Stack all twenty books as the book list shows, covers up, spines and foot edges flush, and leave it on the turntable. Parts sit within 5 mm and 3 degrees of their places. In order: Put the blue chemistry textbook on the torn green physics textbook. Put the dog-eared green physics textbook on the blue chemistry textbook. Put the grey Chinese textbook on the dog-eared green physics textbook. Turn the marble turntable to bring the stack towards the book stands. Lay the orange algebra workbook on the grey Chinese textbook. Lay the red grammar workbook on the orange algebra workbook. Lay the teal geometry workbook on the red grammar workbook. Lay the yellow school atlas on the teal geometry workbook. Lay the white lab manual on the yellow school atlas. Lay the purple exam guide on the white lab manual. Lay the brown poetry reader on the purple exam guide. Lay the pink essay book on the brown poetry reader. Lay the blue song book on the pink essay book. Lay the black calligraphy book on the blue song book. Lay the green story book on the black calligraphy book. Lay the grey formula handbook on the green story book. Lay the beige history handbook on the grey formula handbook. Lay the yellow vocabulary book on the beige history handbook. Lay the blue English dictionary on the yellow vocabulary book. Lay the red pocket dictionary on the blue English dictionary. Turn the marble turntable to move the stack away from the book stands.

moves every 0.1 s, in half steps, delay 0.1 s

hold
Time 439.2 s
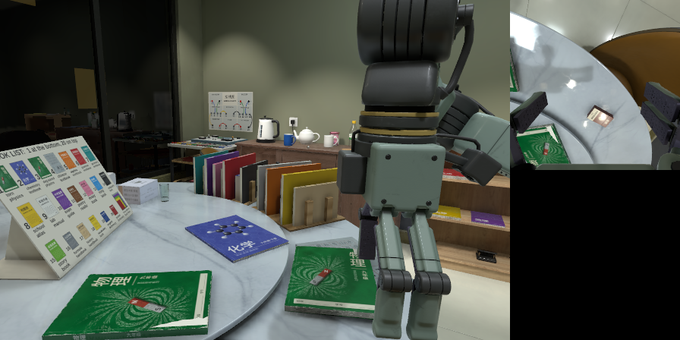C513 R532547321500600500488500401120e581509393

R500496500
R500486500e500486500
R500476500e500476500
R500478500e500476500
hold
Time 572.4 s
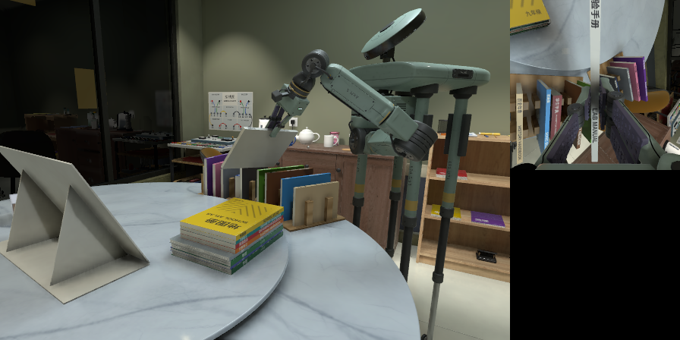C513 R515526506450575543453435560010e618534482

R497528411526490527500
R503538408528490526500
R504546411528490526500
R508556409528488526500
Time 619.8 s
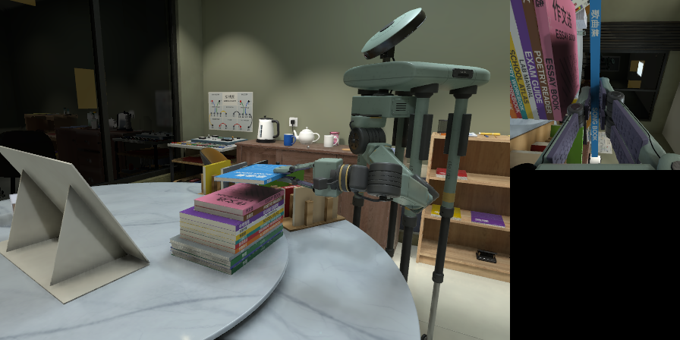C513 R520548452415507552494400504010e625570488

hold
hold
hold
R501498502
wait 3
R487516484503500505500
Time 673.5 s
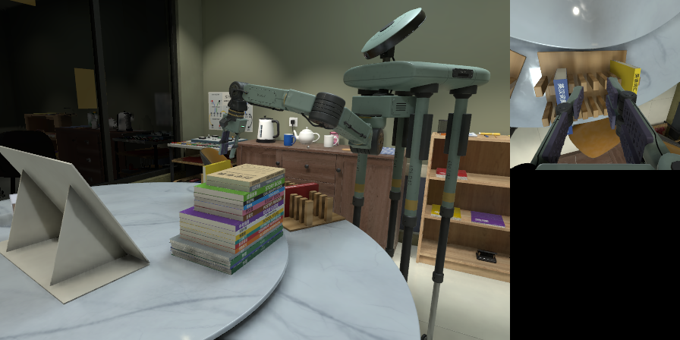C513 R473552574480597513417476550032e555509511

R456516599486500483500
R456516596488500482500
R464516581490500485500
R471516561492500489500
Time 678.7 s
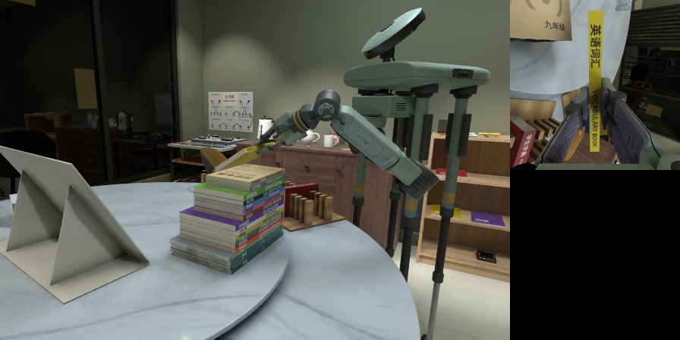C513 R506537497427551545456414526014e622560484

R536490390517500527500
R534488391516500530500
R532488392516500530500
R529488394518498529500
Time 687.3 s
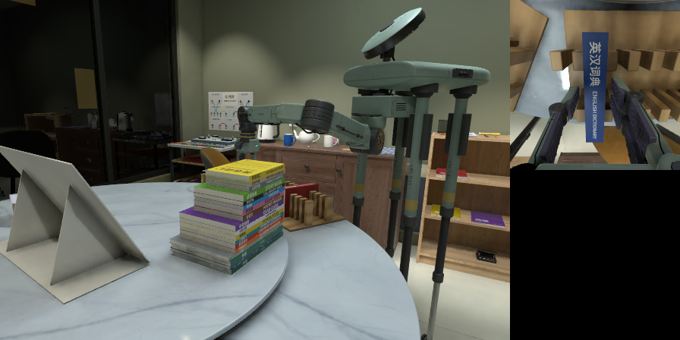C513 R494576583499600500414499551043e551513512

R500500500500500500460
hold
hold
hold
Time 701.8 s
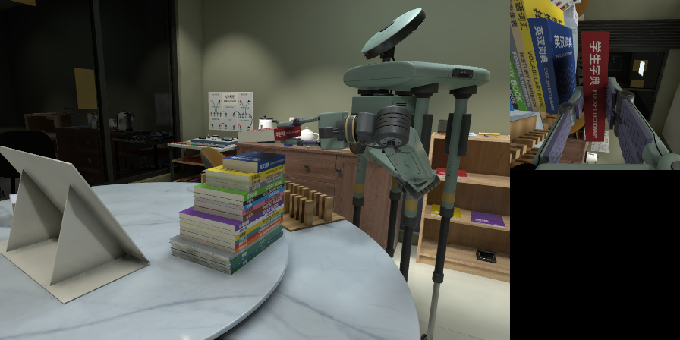C513 R521521453415509553492400504028e622559484

hold
hold
hold
R493518499503500505500
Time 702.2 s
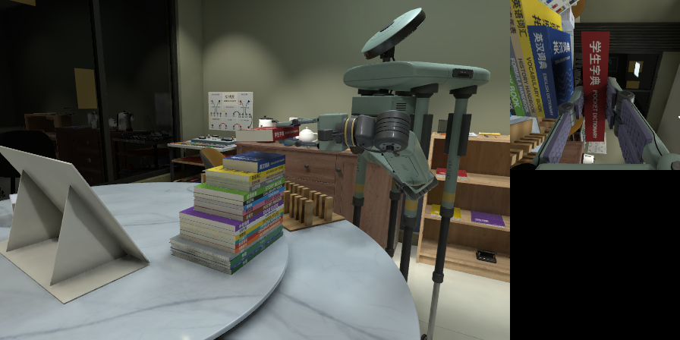C513 R521521452415507552494400503028e621559484

R486536496505500509500
R481548494505500509500
R484544495504500507500
R491536496503500505500
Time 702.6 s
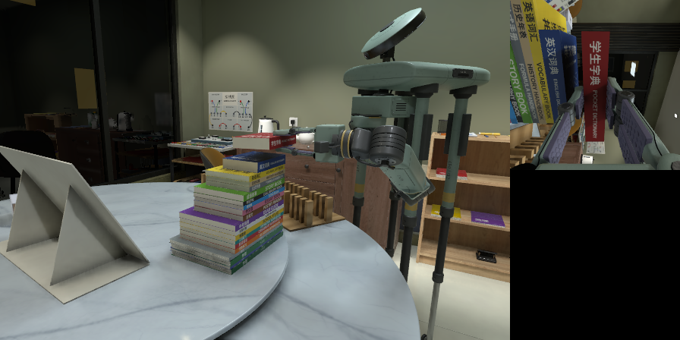C513 R518528451415502552499400501028e619566486

R496532497501500502511
R500518500
hold
hold
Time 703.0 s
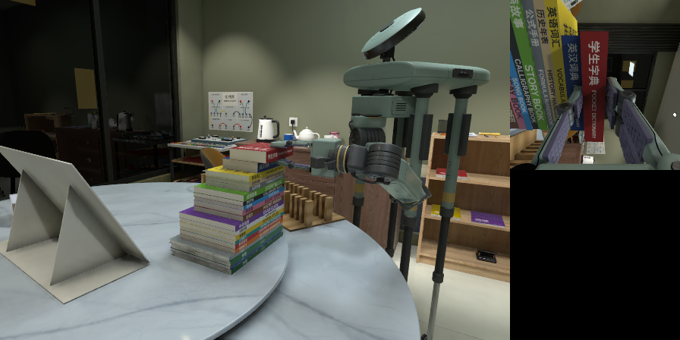C513 R517534451415500552500400500033e619568486

R503500496
R527500483
R547496470
R540474476496500493500
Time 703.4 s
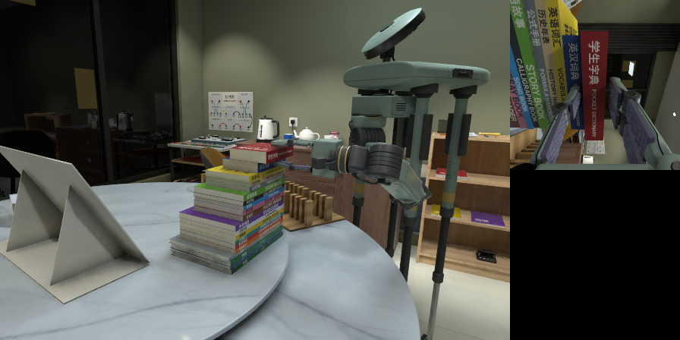C513 R519534450415500552500400500039e619568486

R509456495492500486500
R485462510492500489500
R476486515
R473500517499500498500
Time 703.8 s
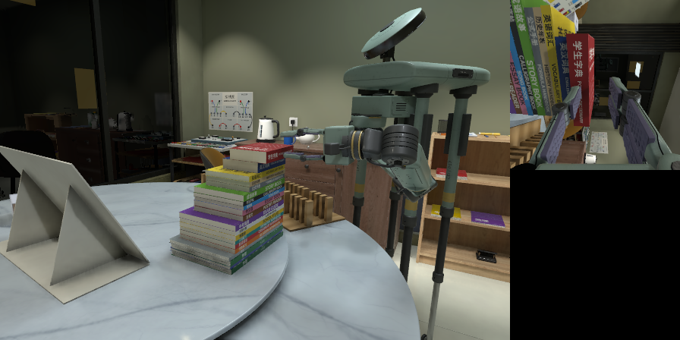C513 R523527448415508552494400504039e621560484

R473500517
R475500516
R481500510
R489500506
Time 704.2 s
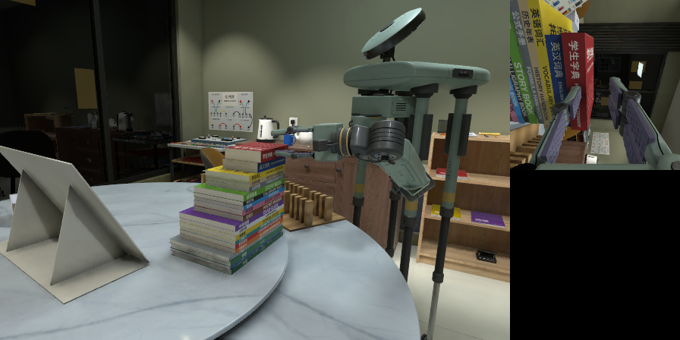C513 R517527451415509552493400505039e619560484

R498500501
R514494492
R531486486499500498500
R541464492494500489500
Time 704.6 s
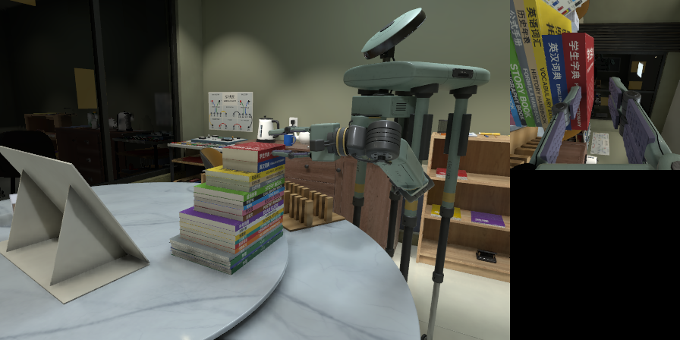C513 R517527451415509552493400505039e619560484

R540442503489500483500
R534432516486500478500
R526442518489500479500
R516464512492500486500
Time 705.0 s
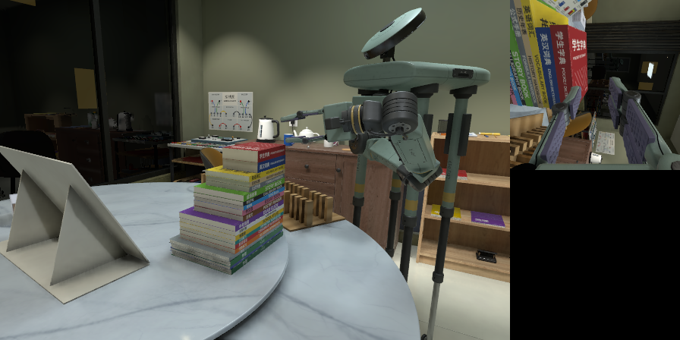C513 R525517451416520551483402511039e623549483

R505486504
hold
hold
R499508537498494492461
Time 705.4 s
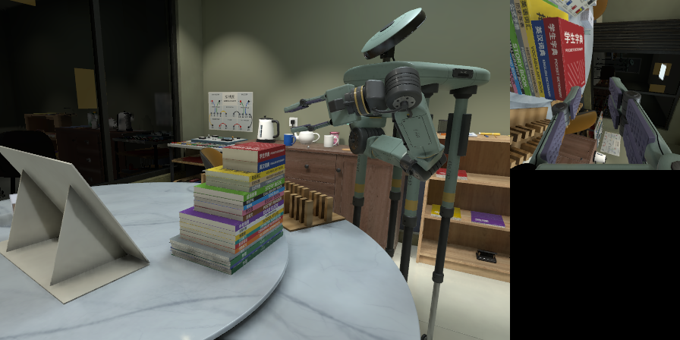C513 R527512453418527550477404514039e624544482

R498520572497486481500
R498526597497482474500
R496530602496480472500
R491538605496480471500
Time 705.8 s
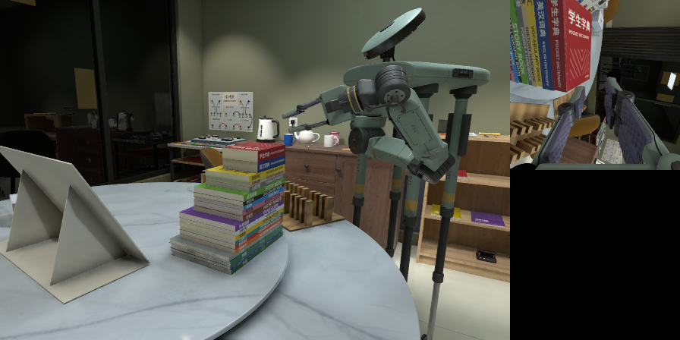C513 R526515464418537543465407513024e633546484

R489544601496480471500
R483556595498480471500
R482566589497482474500
R477572583497484474500e514470504
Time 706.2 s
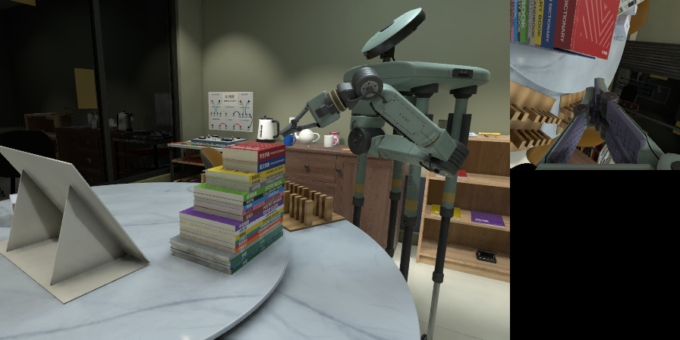C513 R523526487422556528444418508000e646539488

R474574582497482474500e498458501
R468574579497482474500
R464572576496482475500
R457572576496482475500
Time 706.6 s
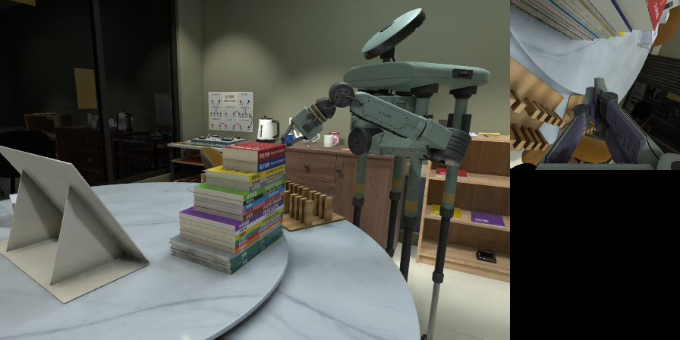C513 R518540502430568519431428503000e645532487

R453572573497482474500
R448572569498482476500
R445572566496482475500
R443570563496484475500e378448502
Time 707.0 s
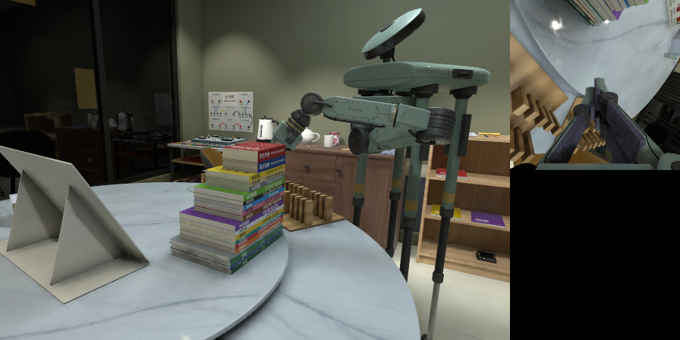C513 R507556518443582508418443493000e625514486

R438568563496482475500e362466506
R436568557497482477500e358504506
R435568556497482477500e356516516
R432568555497484477500e357514529
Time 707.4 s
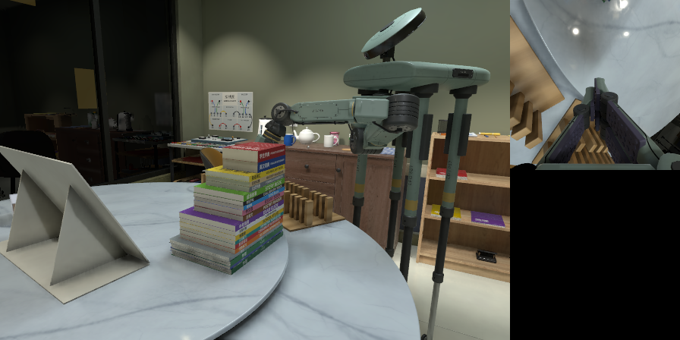C513 R496569529456590500411456485000e603511487

R434566554497484477500
R444560544498486483500
R458554532498490488500
R474542519498494492500
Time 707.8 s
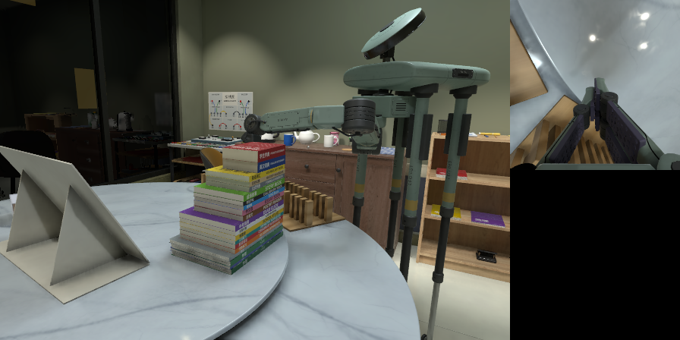C513 R483583540471595494408470476000e576513494

R487532509500496496500
R494528506
R498526501
R498522501
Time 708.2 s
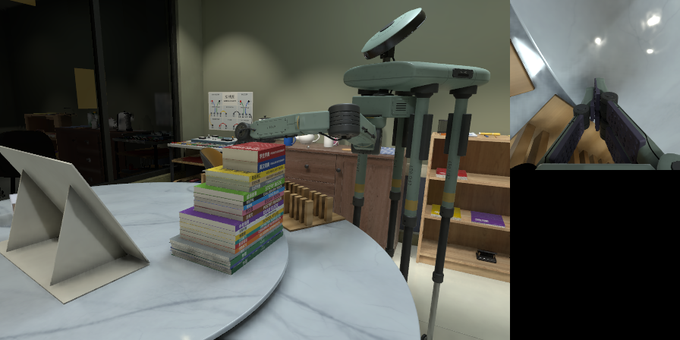C513 R479590543475597493407474473000e568517497

R500516500
R504508498
R506508494
R510508490
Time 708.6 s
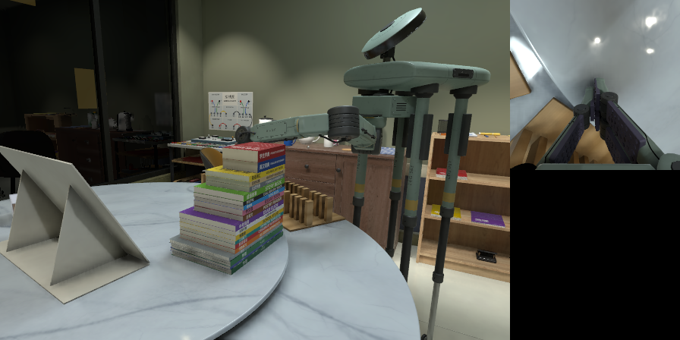C513 R479593543474596493408473473000e568518497

R515508485
R521508480
R525508475
R528508471
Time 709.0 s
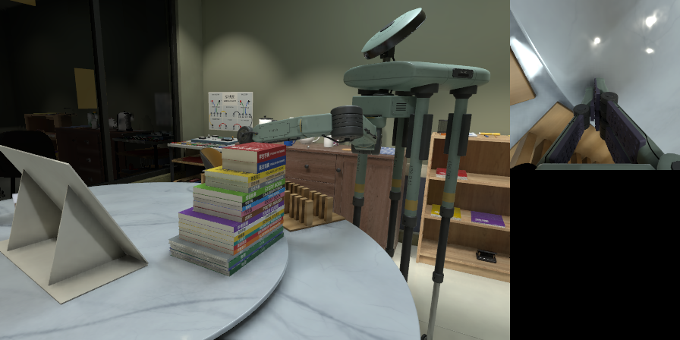C513 R481593541474596493408473473000e571518495

R530508468
R534508461
R534508461
R523510472
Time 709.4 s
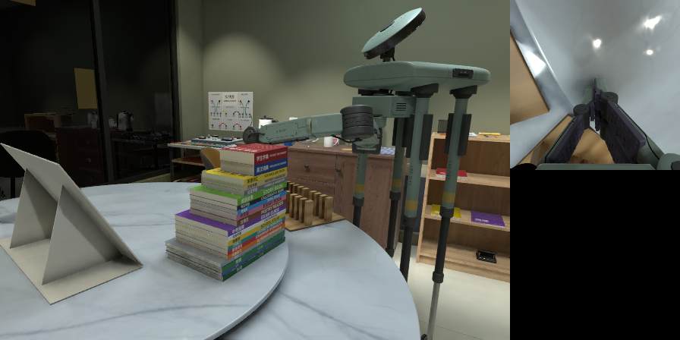C513 R487593535474596493407473473000e578517492

hold
R500510500
hold
hold
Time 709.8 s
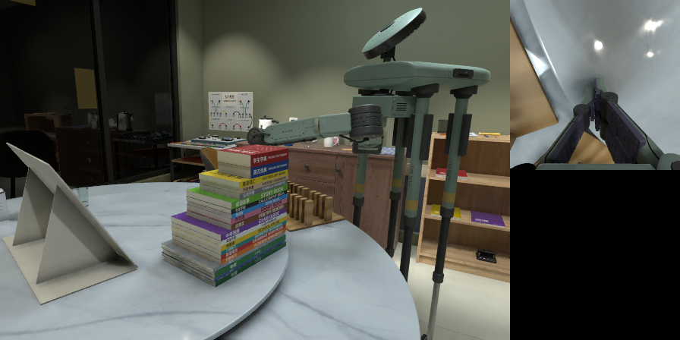C513 R490593530475596493407474473000e582517490

R509508488
R526508468
R538510448
R542510439
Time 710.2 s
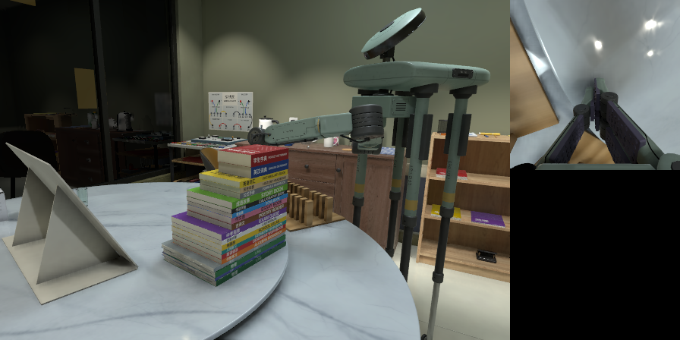C513 R491593529474596493407473473000e584517490

R541510437
R540510435
R538510436
R536510435
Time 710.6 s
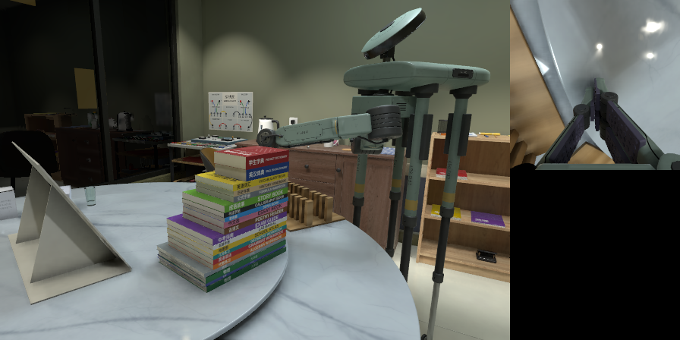C513 R499593518474596493408473473000e596517486

R532510437
R529510439
R528510437
R527510436
